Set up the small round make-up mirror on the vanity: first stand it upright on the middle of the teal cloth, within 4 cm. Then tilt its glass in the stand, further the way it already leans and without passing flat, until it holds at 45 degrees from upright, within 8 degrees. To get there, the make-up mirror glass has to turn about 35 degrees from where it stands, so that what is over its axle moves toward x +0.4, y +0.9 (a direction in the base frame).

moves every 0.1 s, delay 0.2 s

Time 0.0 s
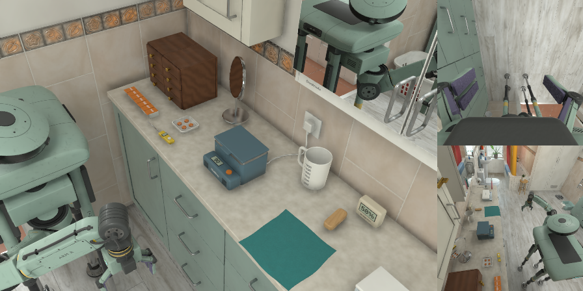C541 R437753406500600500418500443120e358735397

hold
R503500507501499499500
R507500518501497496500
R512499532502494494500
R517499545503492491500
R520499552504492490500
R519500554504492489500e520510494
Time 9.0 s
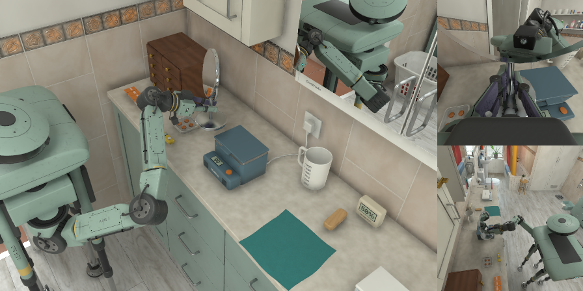C541 R493721557583541538542500409010e443751459

R532493450e497512470
R535496451e497513473
R535499452e497514475
R535503452e497516476
R533507452e496518475
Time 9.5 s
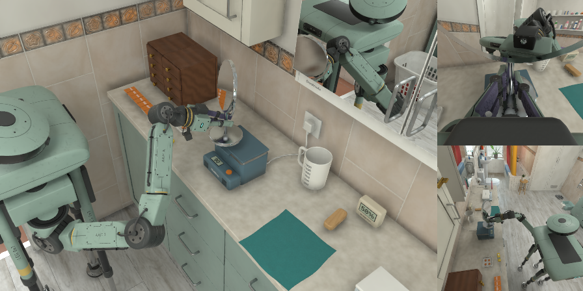C541 R509718531583541538542500409010e442757444

R532510450
R528513452
R528516451
R527518452
R526519452e492519479
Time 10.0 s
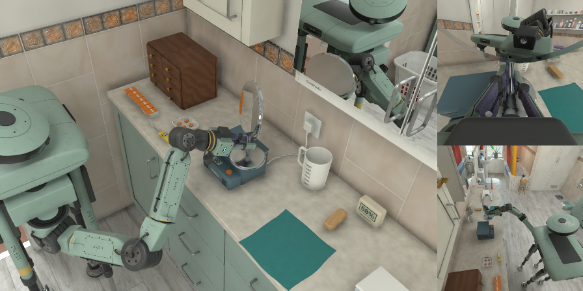C541 R525724506583541538542500409010e440768432

R524521452
R523523452
R522524454
R522525452
R521525454
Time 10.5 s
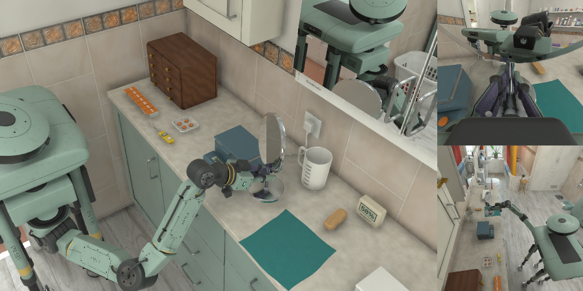C541 R539736481583541538542500409010e437779423

R519525457
R516523463e495513491
R513520467e495508492
R511517471
R509513478
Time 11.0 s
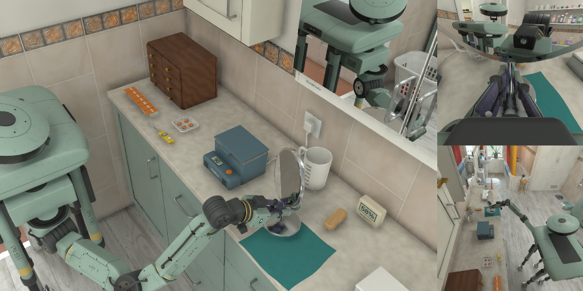C541 R549749459583540538542500409010e434786418

R506508484
R503505489
R501502494
R500499498
hold
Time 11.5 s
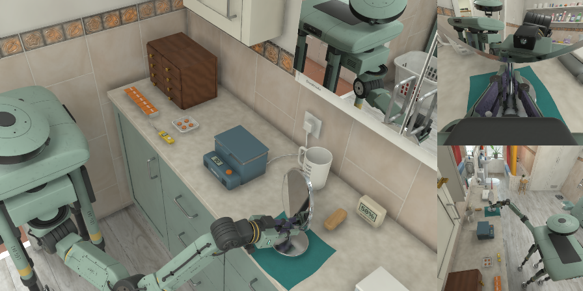C541 R553756450583541538542500409010e434789418

hold
hold
hold
R498497501
hold
R498497501
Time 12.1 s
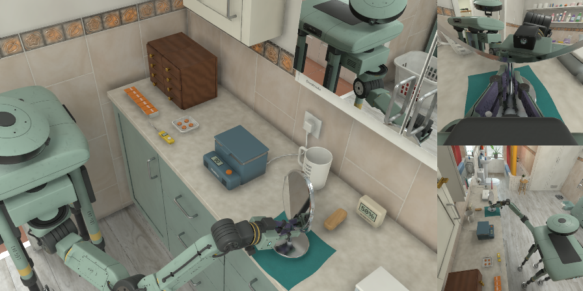C541 R553756450583541538542500409010e434789418

hold
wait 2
R499505500
R499511500
R500512500
R500508500
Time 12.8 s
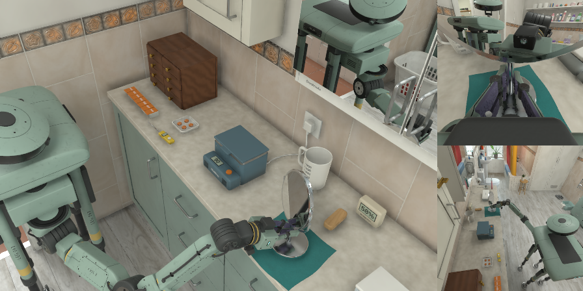C541 R553758450583541538542500409010e433791417

R499504500
R499505500500500500525
hold
R500503501
hold
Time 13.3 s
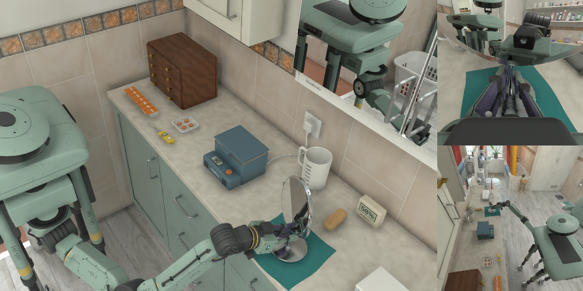C541 R553761450583540538542500409019e433793417

hold
R500501500
hold
hold
hold
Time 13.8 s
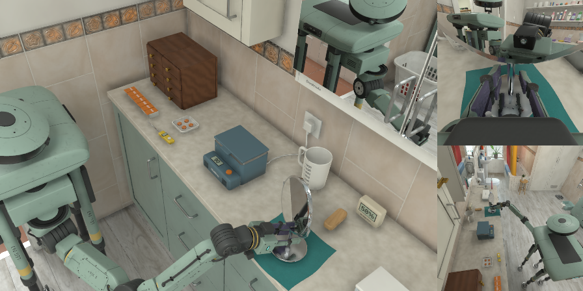C541 R553761450583541538542500409036e433794417

hold
hold
R501501499
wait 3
R491495497
R482489492
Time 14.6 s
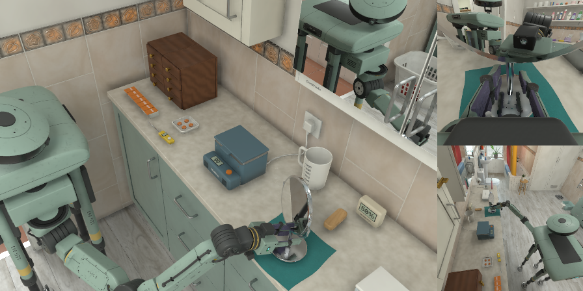C541 R553762450583541538542500409036e433794417

R474478488501501498500
R473469488501502496500e485496483
R477459491502503493500
R485452495503504491500
R496449500504505490500
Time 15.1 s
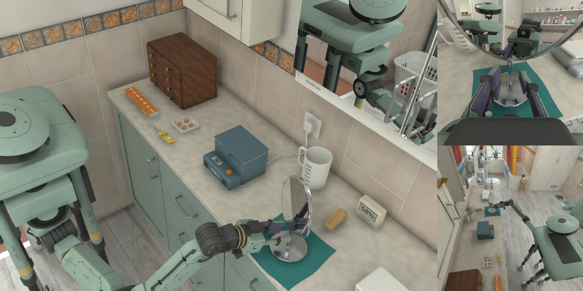C541 R542749445586535536539499408036e427793410

R503447504504505488500
R508447506504506488500
R509448506504506489500
R509452505503504491500e509473511
R508456504503503493500e506473510
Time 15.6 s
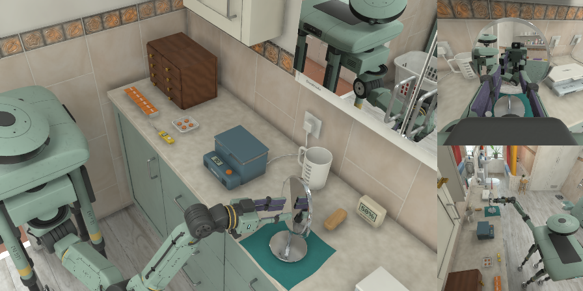C541 R543723447594516530530499405036e430783414

R506467502
R504479502501501498500
R502490500500501499500
hold
hold
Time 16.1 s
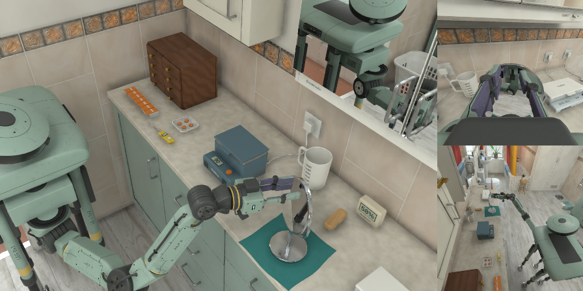C541 R546707448596509527527500404036e433773418

hold
R500500500
R501500500
R507501501
R513501503
R516498505
